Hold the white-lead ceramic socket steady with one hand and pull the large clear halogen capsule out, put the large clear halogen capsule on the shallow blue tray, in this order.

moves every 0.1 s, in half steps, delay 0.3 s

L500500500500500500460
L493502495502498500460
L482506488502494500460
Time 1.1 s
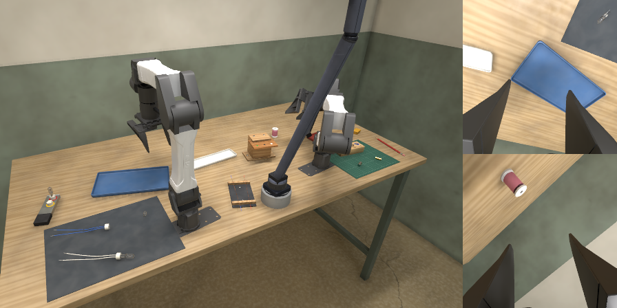C531 R564633558434535567430439463075 L442626467500600499419500441075

L464512475505488503500
L443520456509480506500
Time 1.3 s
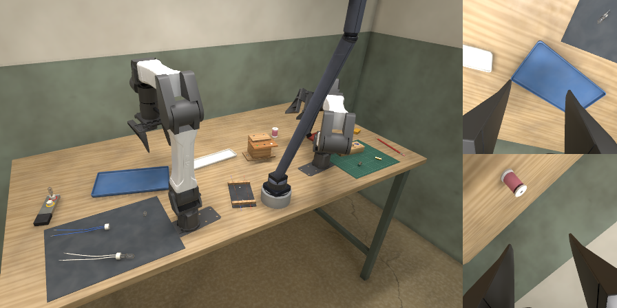C531 R564633558434535567430439463075 L442626467500600500419500441051

L431526435511474508500
L428530423510470510500
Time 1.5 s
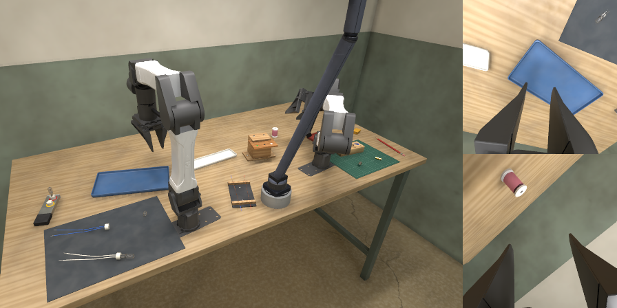C531 R564633558434535567430439463075 L439627465499600501422500438033

L430532411510468510500
L437532406508468512500
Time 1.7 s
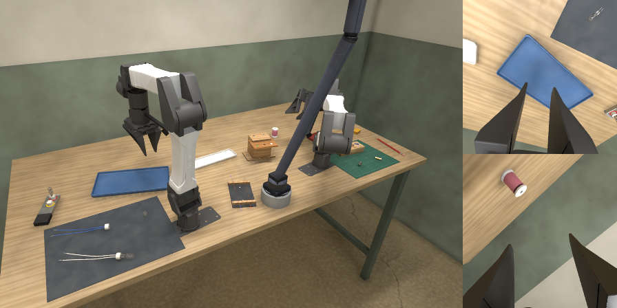C531 R564633558435535567430439463075 L432629460496600504427500431033

L447530398506470513500
L456528393506470513500
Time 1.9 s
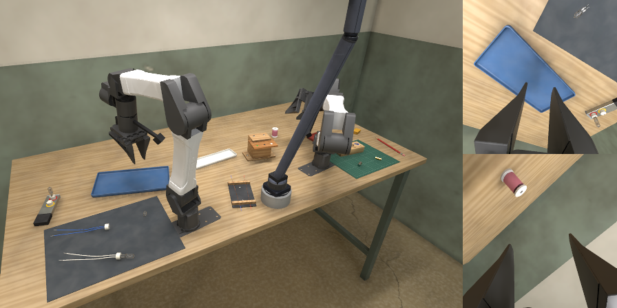C531 R564633558434535567430439463075 L425632452492599507435500424033

L467530389503470515500
L477530387501470515500
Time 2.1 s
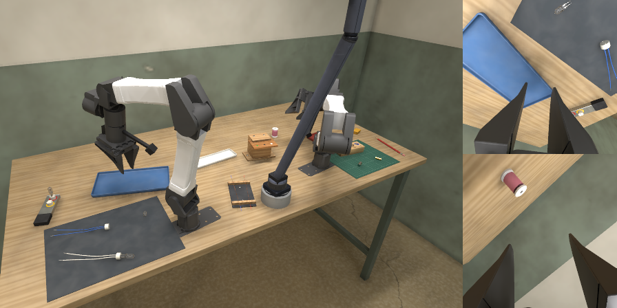C531 R564633558434535567430439463075 L419636440485599507446498416033

L490530386499470516500
L500530386497468516500
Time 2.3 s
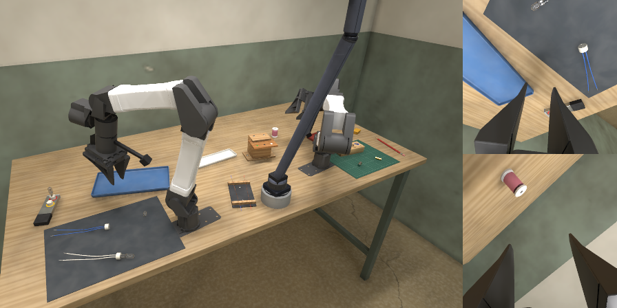C531 R564633558434535567430439463075 L416638432481598507453497412033

L514530387495468515500
L524530389493470515500
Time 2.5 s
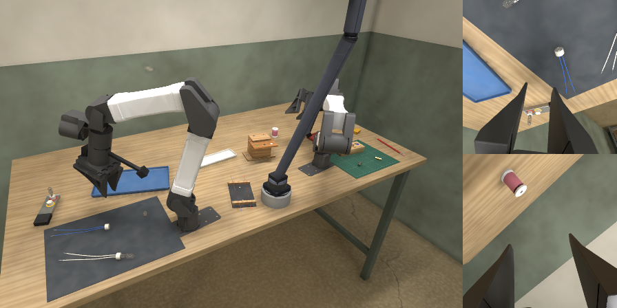C531 R564633558434535567430439463075 L415642419474596503465493407033

L533530392491470513500
L541530396489470512500
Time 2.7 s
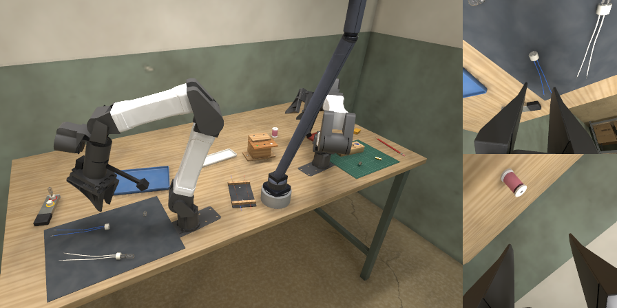C531 R564633558434535567430439463075 L416644410470595499473491404033

L544532411488472510500
L540536430490478508500
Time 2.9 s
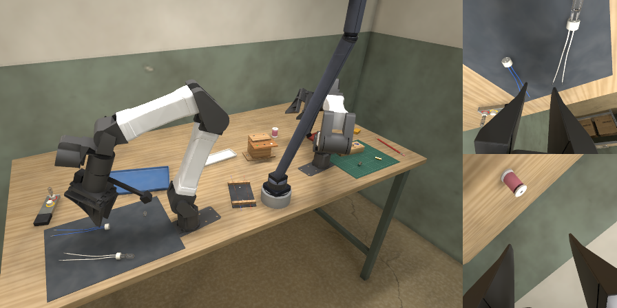C531 R564633558434535567430439463075 L418646400466594493483487402033

L529536455495484505500
L517530477497492504500
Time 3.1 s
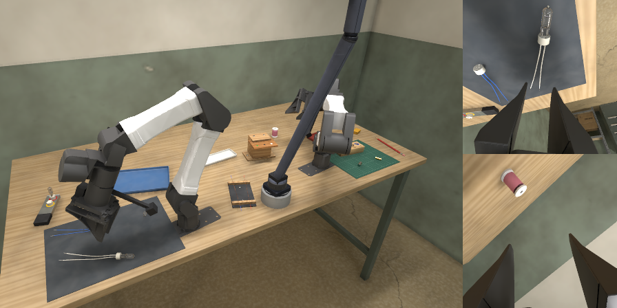C531 R564633558434535567430439463075 L424650389464592484495481402033

L506520491
hold
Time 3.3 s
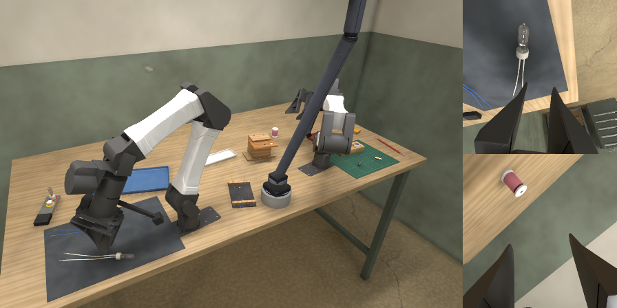C531 R564633558434535567430439463075 L426654385463591481500480402033

hold
hold
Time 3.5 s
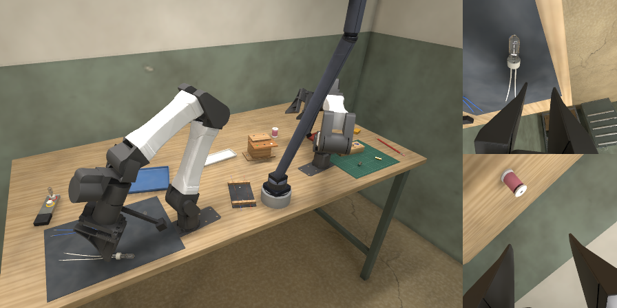C531 R564633558434535567430439463075 L427655385463591481501479402033

L502502511
L504502521500502500500
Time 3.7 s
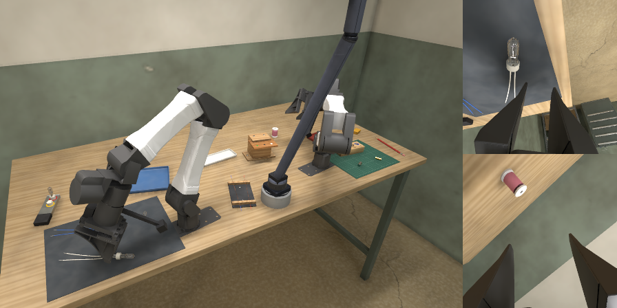C531 R564633558434535567430439463075 L427655385463591480501479402033

L506502534
L506506540500504500500
L508516534
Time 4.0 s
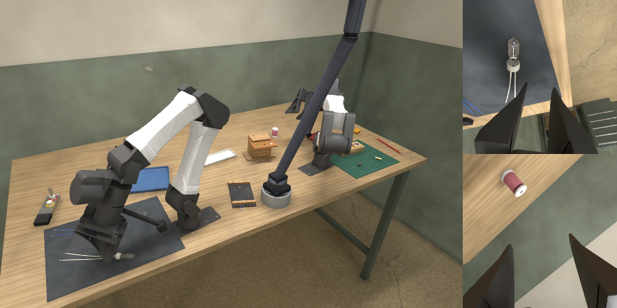C531 R564633558434535567430439463075 L427656386463591481501480402033

L506526522
L504532511
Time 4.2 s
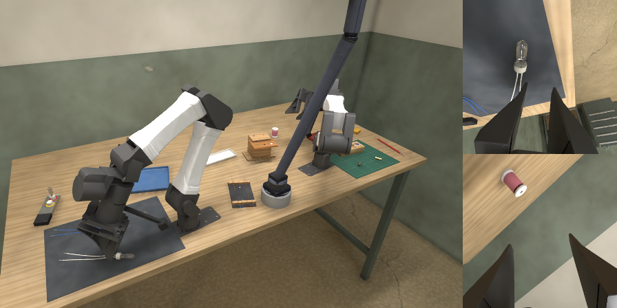C531 R564633558434535567430439463075 L428656390462591481500479402033

L501532504
L500526500
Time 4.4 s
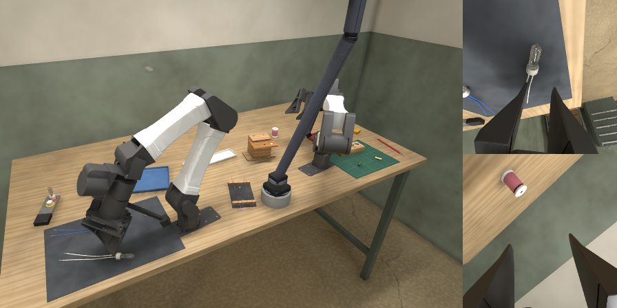C531 R564633558434535567430439463075 L428657392462591481499480402033

L500518500
L500510500
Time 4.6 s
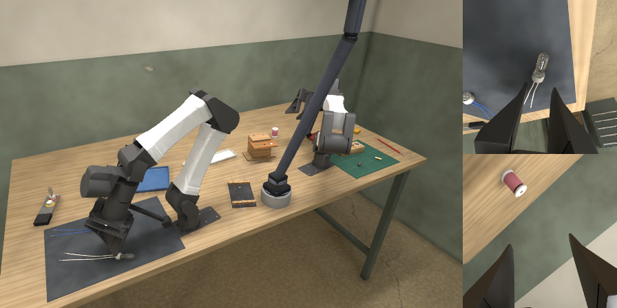C531 R564633558434535567430439463075 L428661393462591482499480402033

hold
hold
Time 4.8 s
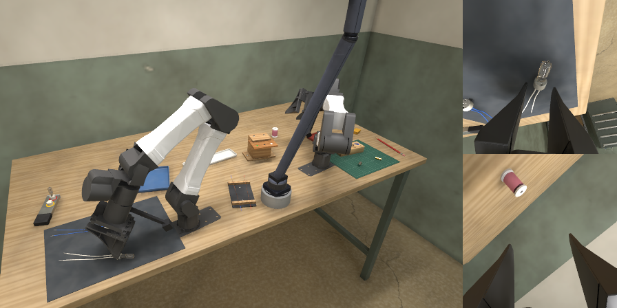C531 R564633558434535567430439463075 L428663393462591482499480402033

hold
L498506498500500500493
